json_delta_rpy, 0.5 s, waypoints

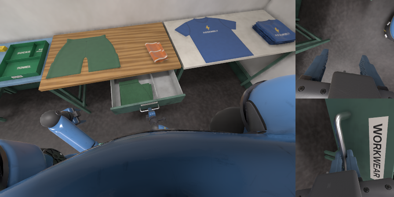R 378 -91 46, 80 0 -61, 61 0 80, 12. L 369 382 222, 32 0 -95, -90 -31 -31, 70. Base. Camera 93 -12 894, 42 -9 -90, -20 -98 0

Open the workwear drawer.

{"right": {"position": {"x": -21.2, "y": -1.4, "z": -1.1}, "rotation": {"roll": 0.1, "pitch": 0.8, "yaw": 0.2}, "grip": 0.00}, "left": {"position": {"x": -1.5, "y": 0.1, "z": 0.8}, "rotation": {"roll": 0.0, "pitch": -0.1, "yaw": 0.0}}, "base": {"forward": 0.1, "left": 0.0, "turn_left": 0.0}}
